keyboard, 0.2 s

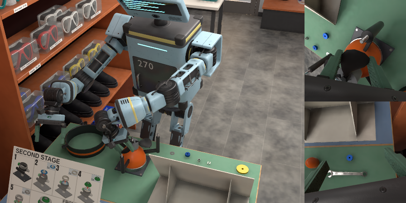R -480 1064 1278, -8 81 -59, -99 0 14, 110. L -129 1112 1260, 44 89 10, -89 42 18, 50. Base. Camera 1259, 0 56 83, 100 1 0

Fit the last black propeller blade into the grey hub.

L> f5 x10
